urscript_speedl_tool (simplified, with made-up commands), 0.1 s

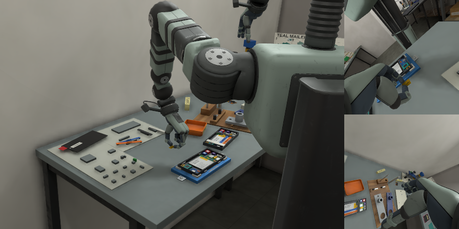R 265 216 1263, 0 100 0, -9 0 100, 81, tips 13 -10 103, 18 89 104, 3 90 105, -11 90 102. L 35 566 1076, -13 99 -10, -81 -5 59, 2, tips 15 -27 91, 15 -47 92, 5 -37 56, -8 -35 50. Base. Camera 618, 2 38 92, 100 -5 0

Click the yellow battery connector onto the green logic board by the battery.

right: speedl(in_tool([0.000, 0.000, 0.000, 0.00, 0.00, 0.00]), a=5)
right: rq_move(0)
right: set_thumb([0.000, 0.000, 0.000])
right: set_index([0.000, 0.000, 0.000])
right: set_middle([0.000, 0.000, 0.000])
right: set_ring([0.000, 0.000, 0.000])
left: speedl(in_tool([-0.129, -0.189, -0.018, 0.00, 0.00, 0.00]), a=5)
left: rq_move(255)
left: set_thumb([0.000, 0.000, 0.000])
left: set_index([0.000, 0.000, 0.000])
left: set_middle([0.000, 0.000, 0.000])
left: set_ring([0.000, 0.000, 0.000])
set_base([0.000, 0.000, 0.00])
